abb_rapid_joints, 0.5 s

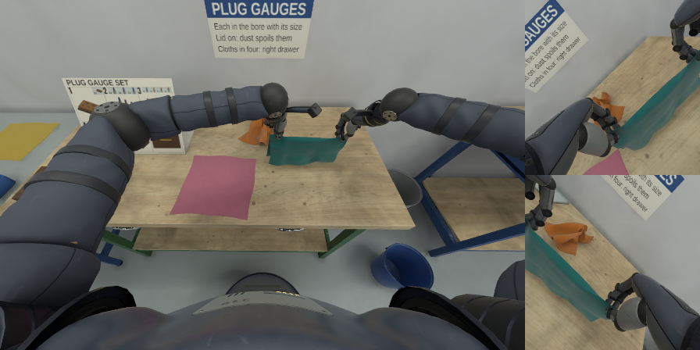R joints 98 60 -107 102 68 -49 41, 594 -282 1060, 0 0 -100, 98 18 0, 0, tips 16 42 122, 23 57 125, 5 56 124, -10 43 56, -22 42 51. L joints 86 12 -89 88 52 -76 70, 591 -55 1072, 0 0 -100, -99 17 0, 0, tips 16 -43 122, 23 -56 125, 4 -55 124, -10 -43 56, -22 -42 51. Torso joints 791. Base. Head 0 54. Camera 123 0 1492, 58 0 -81, 0 -100 0
T_ROB_R: MoveAbsJ [98.3,60.0,-107.1,101.8,68.4,-48.8,41.3], vmax, fine, tool0;
T_ROB_R: g_MoveTo 0.0;
T_ROB_R: Set_thumb [16.1,42.5,122.4];
T_ROB_R: Set_index [22.7,56.7,124.9];
T_ROB_R: Set_middle [5.0,56.4,123.9];
T_ROB_R: Set_ring [-10.0,42.7,55.9];
T_ROB_R: Set_little [-21.9,42.1,50.9];
T_ROB_L: MoveAbsJ [85.8,12.0,-88.7,87.9,51.5,-76.1,70.4], vmax, fine, tool0;
T_ROB_L: g_MoveTo 0.0;
T_ROB_L: Set_thumb [15.6,-43.5,121.7];
T_ROB_L: Set_index [23.2,-56.1,125.1];
T_ROB_L: Set_middle [4.1,-54.5,123.8];
T_ROB_L: Set_ring [-9.9,-43.2,55.7];
T_ROB_L: Set_little [-21.8,-42.1,51.3];
Set_torso [791.2];
Set_base [0.0,0.0,0.0];
Set_head [0.1,54.4];

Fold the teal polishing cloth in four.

T_ROB_R: MoveAbsJ [98.3,59.8,-107.0,101.4,68.6,-48.9,41.0], vmax, fine, tool0;
T_ROB_R: Set_thumb [18.9,65.3,111.3];
T_ROB_R: Set_index [20.7,43.7,119.6];
T_ROB_R: Set_middle [5.0,45.4,118.1];
T_ROB_R: Set_ring [-10.1,43.0,55.6];
T_ROB_R: Set_little [-21.4,41.9,51.4];
T_ROB_L: MoveAbsJ [85.9,12.0,-88.6,87.6,51.6,-75.9,70.0], vmax, fine, tool0;
T_ROB_L: Set_thumb [18.3,-64.4,111.5];
T_ROB_L: Set_index [21.0,-42.7,119.7];
T_ROB_L: Set_middle [4.8,-43.4,117.9];
T_ROB_L: Set_ring [-10.0,-43.5,55.5];
T_ROB_L: Set_little [-21.4,-42.1,51.3];
Set_base [0.2,0.0,0.0];
